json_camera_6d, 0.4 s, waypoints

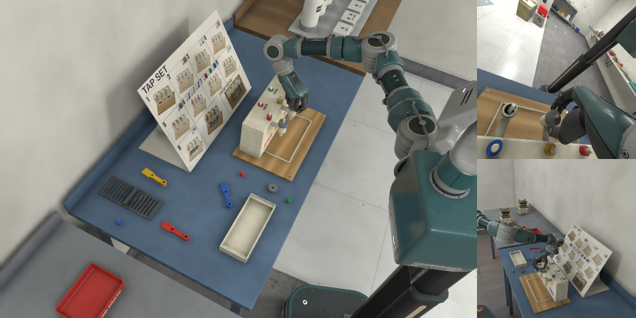R 197 -192 1478, -6 58 81, 71 60 -38, 26, tips 14 25 124, 24 66 125, 6 66 125, -10 40 64, -21 39 58. Base. Camera 2042, 7 -59 -80
{"arm": {"position": [0.197, -0.192, 1.478], "rotation": [0.704, -0.551, 0.448, 0.707, 0.596, -0.380], "gripper": 0.026, "thumb": [0.014, 0.025, 0.124], "index": [0.024, 0.066, 0.125], "middle": [0.006, 0.066, 0.125], "ring": [-0.010, 0.040, 0.064], "little": [-0.021, 0.039, 0.058]}, "base": [0.000, 0.000, 0.000]}

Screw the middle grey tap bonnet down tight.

{"arm": {"position": [0.197, -0.191, 1.478], "rotation": [0.993, 0.118, -0.010, -0.101, 0.799, -0.592], "gripper": 0.011, "thumb": [0.018, 0.045, 0.119], "index": [0.022, 0.056, 0.122], "middle": [0.006, 0.057, 0.122], "ring": [-0.010, 0.040, 0.060], "little": [-0.020, 0.039, 0.055]}, "base": [0.000, 0.000, 0.000]}
